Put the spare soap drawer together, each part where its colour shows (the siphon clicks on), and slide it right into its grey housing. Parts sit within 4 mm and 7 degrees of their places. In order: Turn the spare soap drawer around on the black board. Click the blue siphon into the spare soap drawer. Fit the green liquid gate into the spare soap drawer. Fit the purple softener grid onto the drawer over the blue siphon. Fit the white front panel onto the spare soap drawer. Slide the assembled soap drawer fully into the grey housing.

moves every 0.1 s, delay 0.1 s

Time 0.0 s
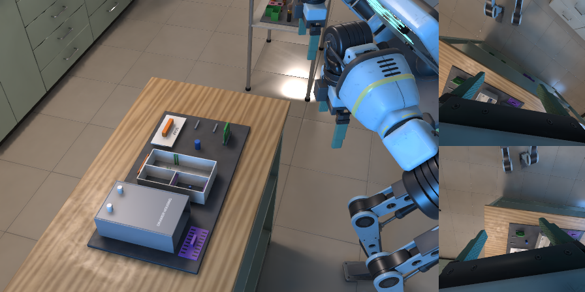C544 R555660512501600499506499400110e577635579 L561667440500600501507500400110e590637372

hold
B504497495
B514491483
B526482468
B536474455
B542470447
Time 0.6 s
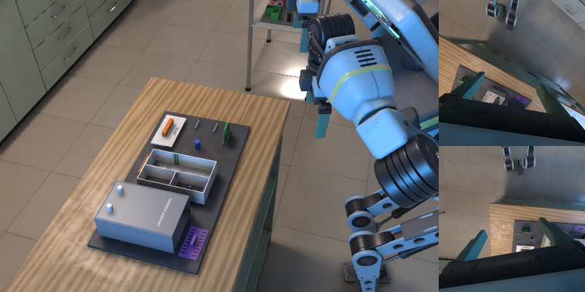C544 R552660520500600500501500400110e576635587 L554667447500600501501501400110e579637379

B544469445
B541471450
B533476459
B522484472
B510494487
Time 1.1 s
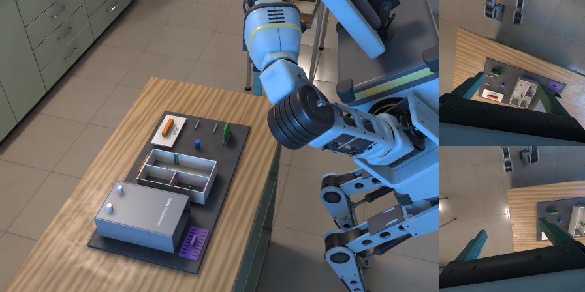C544 R537661559501600499481499402110e575635616 L524667487501600500481500402110e538637412

hold
hold
hold
hold
hold
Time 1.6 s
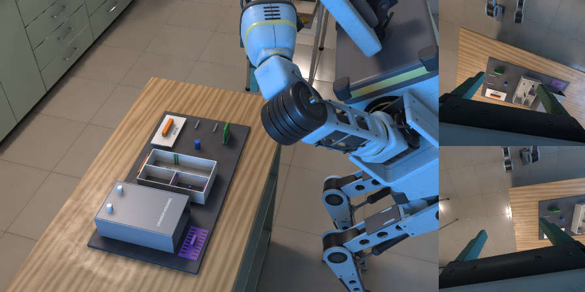C544 R538660559501600499480499402110e576635619 L524667488500600500480501402110e534637416

hold
hold
L490511494500500500460
L479523488500501500460
L471531483500502500460
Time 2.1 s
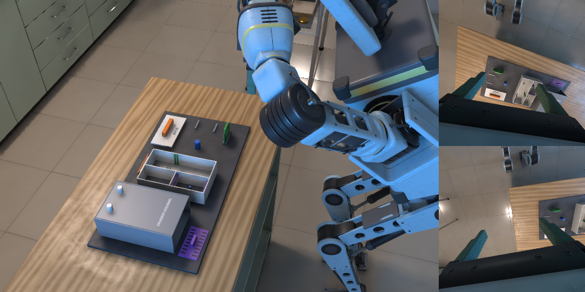C544 R538660560501600499480499402110e575635619 L522669488500600500480500402106e534638415

L468535481500502500460
L466538480500501500460
L466538480500501500460e497522486
L466538480500502501470e498520488
L466538479499502501500e498519490
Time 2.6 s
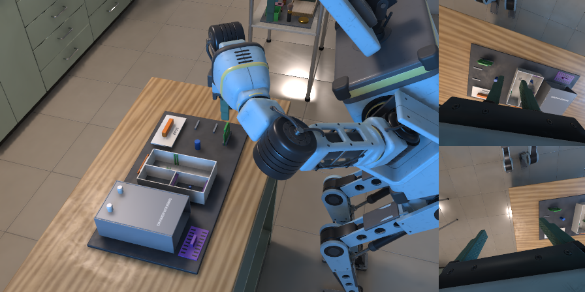C544 R537660560501600499480499402110e575635619 L505688478501600501478501403034e531651407

L466537479
L465537480500502500500
L465538480
L467537480500502501500
L473530484
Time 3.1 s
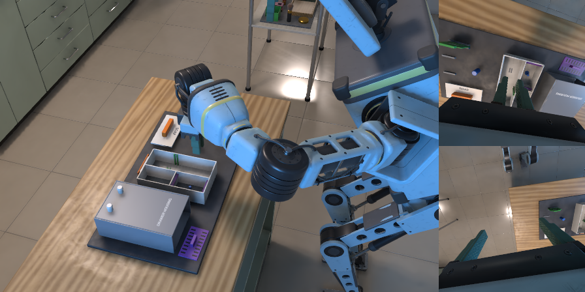C544 R537660560501600499480499402110e575635619 L485709466501600500474501403019e529663404

L480522488
L489511494
L496503498
hold
hold
L500509500500501500500
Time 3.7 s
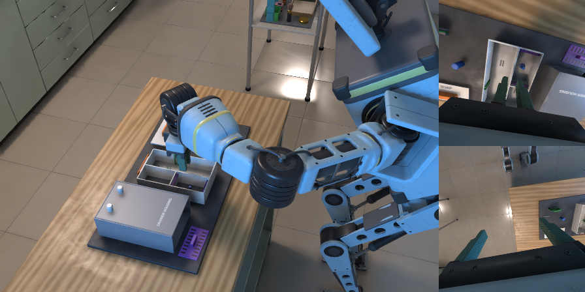C544 R537660560501600499480499402110e575635619 L476719461500600500473500404019e528668403

L500518500e500504499
L500523500
L499523500
L500520500
L500514500
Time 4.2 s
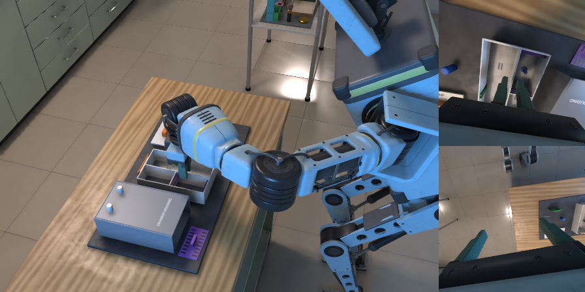C544 R537660560501600499480499402110e575635619 L476728461500600500472500404019e527671403

L500507500
hold
hold
L500499500500501500482
hold
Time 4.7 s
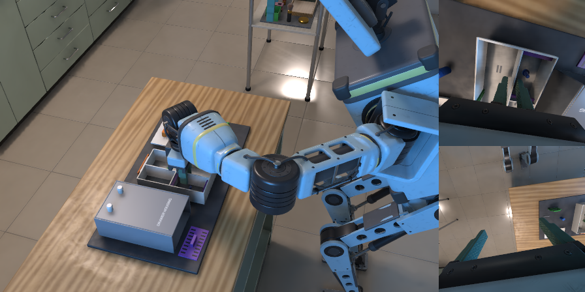C544 R537660560501600499480499402110e575635619 L476732461500600501472501404019e527673403

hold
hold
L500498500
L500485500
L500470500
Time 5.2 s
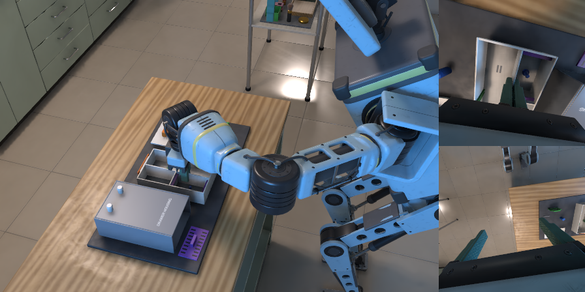C544 R537660560501600499480499402110e575635619 L476732461500600501472501404003e527673403

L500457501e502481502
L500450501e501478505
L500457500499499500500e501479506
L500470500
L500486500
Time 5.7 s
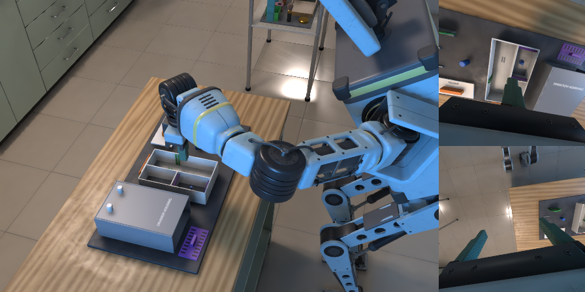C544 R537660560501600499480499402110e575635619 L476710461500600500472500404000e528664405

hold
hold
L500508500500500500518
L500517500
L500527500
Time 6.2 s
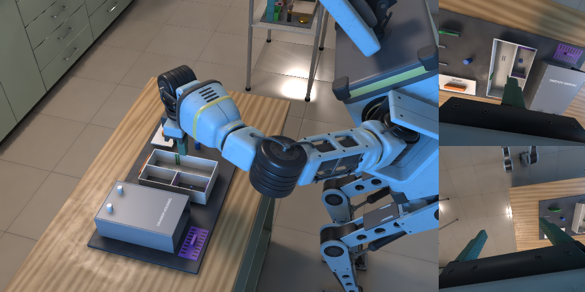C544 R537660560501600499480499402110e575635619 L476708461500600500472500404005e528663405

L500531500
L500526500
L500518500500501500500
L500509500
hold
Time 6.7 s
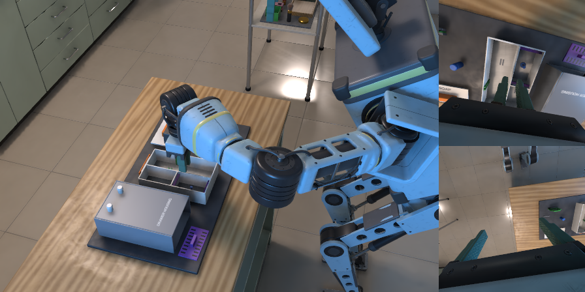C544 R537660560501600499480499402110e575635619 L476721461500600500472500404018e527669404

hold
hold
L501507500
L501516500e501503498
L500521500
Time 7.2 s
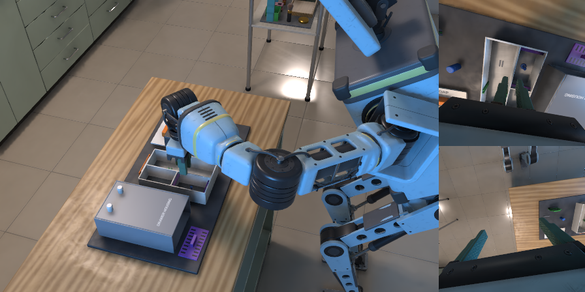C544 R537660560501600499480499402110e575635619 L476724461500600500471500404018e527670404

L500521500
L500518500
L500512499501499500500
L500506499
L500502500500500500500
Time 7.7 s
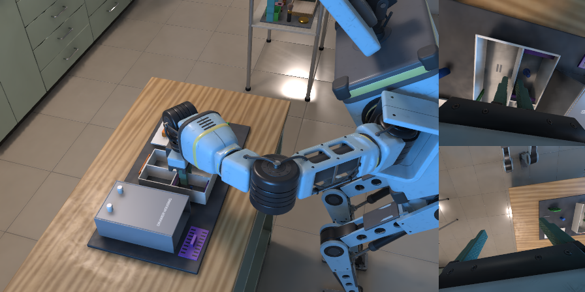C544 R537660560501600499480499402110e575635619 L476733461500600500472500404018e527673403

hold
L500500500500500500482
hold
hold
hold
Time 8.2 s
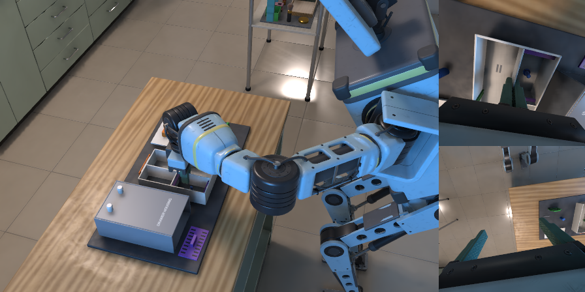C544 R537660560501600499480499402110e575635619 L476733461500600501472501404003e527673403

L500492500
L500478500
L499462501
L500451501e502478503
L500453500e502477504
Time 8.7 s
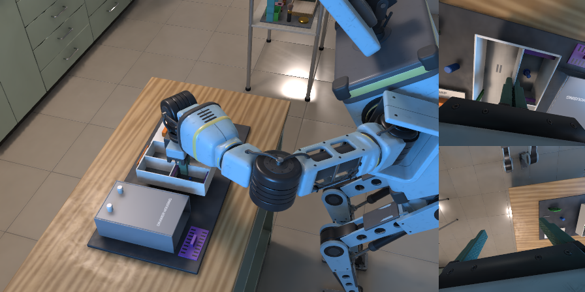C544 R537660560501600499480499402110e575635619 L476725461500600501472501404003e527670403

L500462500
L500476500
hold
hold
hold
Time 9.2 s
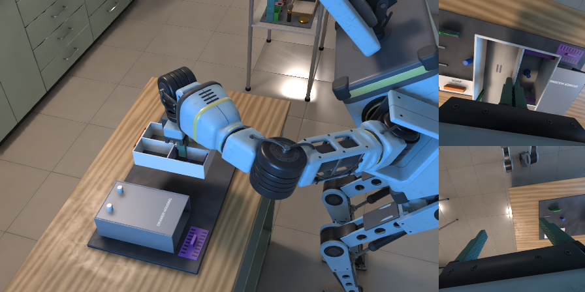C544 R537660560501600499480499402110e575635619 L476708461500600500472501404003e528663405

L500499500
L500499500500502500500
L500499500500511500500
L500500500500522500500
L500500500500534500500
L500499500500543500500e500500500
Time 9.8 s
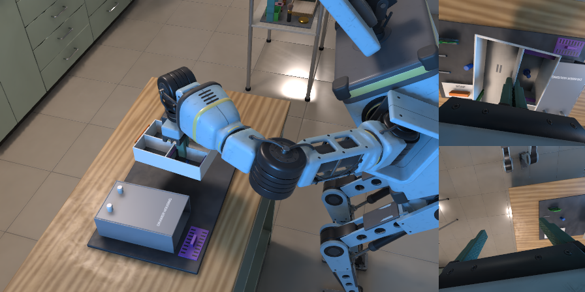C544 R537660560501600499480499402110e575635619 L476708461500600500456501410003e528663405

L500499500500546500500
L500499501500547500500
L500500500500547500500
L499499500500547500500e499501501
L500500500500547500500
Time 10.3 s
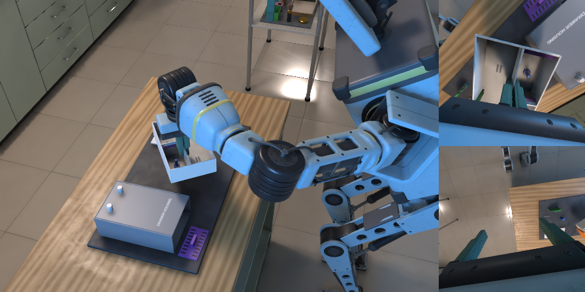C544 R537660560501600499480499402110e575635619 L476708461500600500403500476003e527665405

L500499500500548500500
L500500500500547500500e500500500
L500499500500547500500
L501499500500548500500
L501499500500546499500
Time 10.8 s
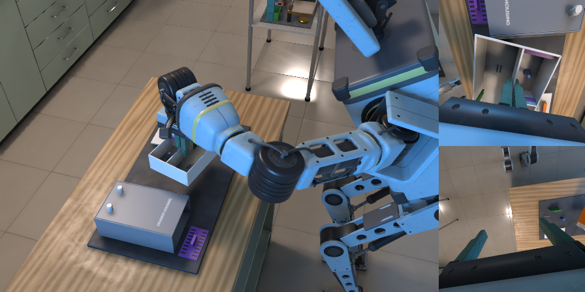C544 R537660560501600499480499402110e575635619 L476708461500600500416500554003e527666405

L500500500500538499500e499501501
L499500501500529500500
L498505502500520500500
L495512505500513499500
L492518507500513499500
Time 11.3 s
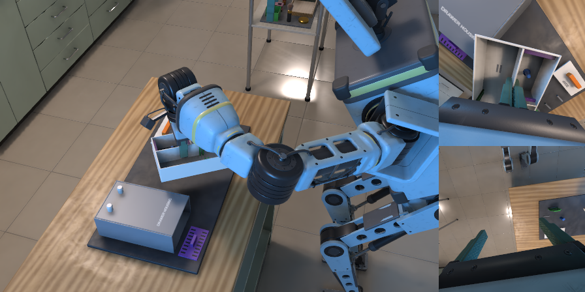C544 R537660560501600499480499402110e575635619 L476709461500600500474500597003e527668405

L490522508500515500500
L490524509500516500500
L490524509501517500500e493508511
L490524509500517500500
L490523509500516500500
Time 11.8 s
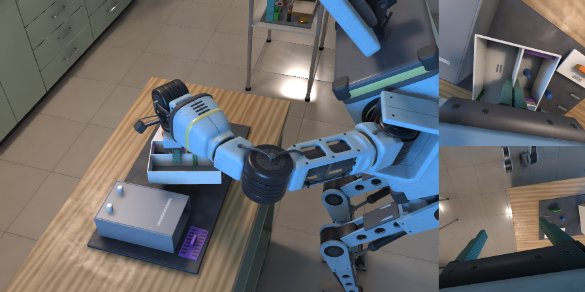C544 R537660560501600499480499402110e575635619 L471720465500600500500500600003e523673410

L491521508500514500500
L493518506500511500500
L496514503500506500500
L499511501500502500500
L500506501
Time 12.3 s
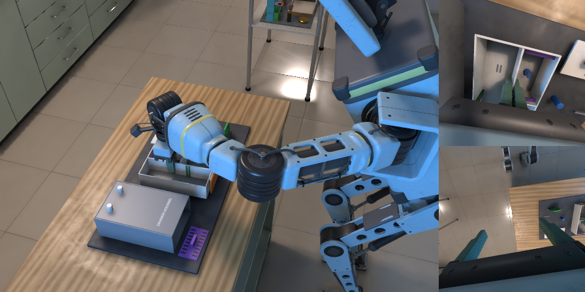C544 R537660560501600499480499402110e575635619 L466732469500600500526500597003e521678415

hold
hold
hold
L500502500499501500515
hold
hold
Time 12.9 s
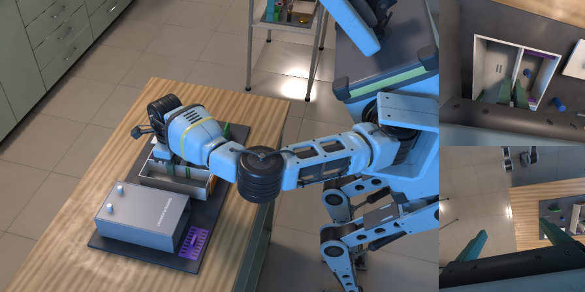C544 R537660560501600499480499402110e575635619 L466734470500600501527499596015e521679415

hold
L500491499
L500477500
L502467504500497500500e500482503
L507464511500493500500e500480505
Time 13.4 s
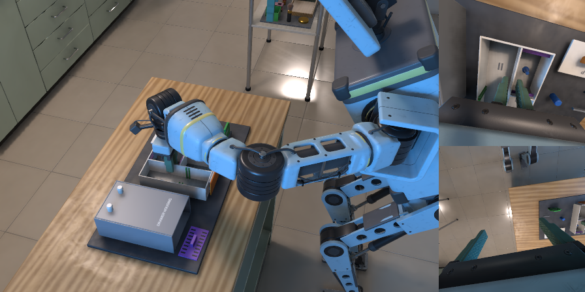C544 R537660560501600499480499402110e575635619 L466727470500600500527500596018e521677415

L511474519500490500500e500486506
L515491526500486500500
L517504529500484500519
L517508531500483500500
L518509531500483500500
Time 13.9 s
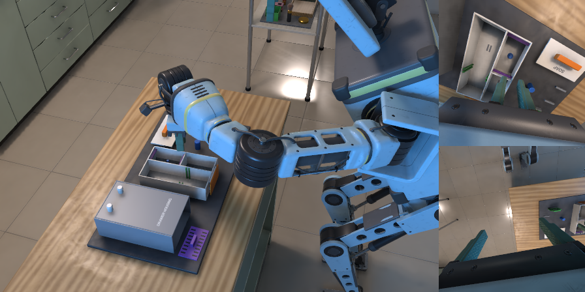C544 R537660560501600499480499402110e575635619 L473720481500600500506500600023e520671420

L518509531500483500500
L516508527500485500500e497499514
L512507521501488500500
L507504513501493500500
L503502505500497500500
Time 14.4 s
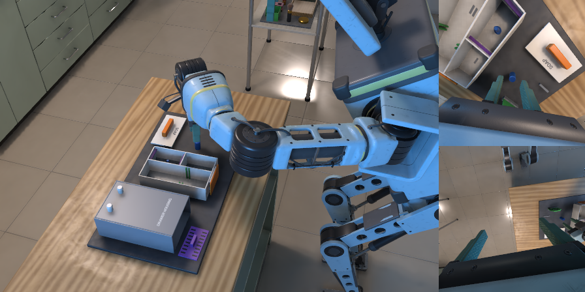C544 R537660560501600499480499402110e575635619 L482724496500600500475500597037e518672428

hold
hold
hold
L501512500500501500500
L502524499
L502527499
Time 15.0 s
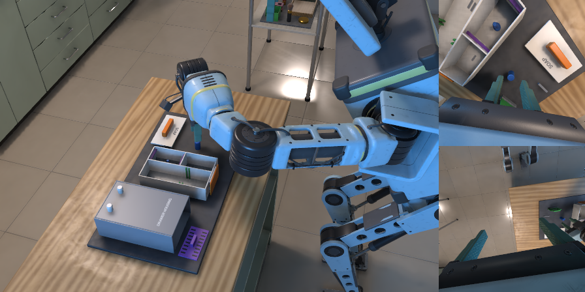C544 R537660560501600499480499402110e575635619 L482726497500600500474500597037e517673428

L501520500
L501511500
L500503500
hold
L500501500500500500463
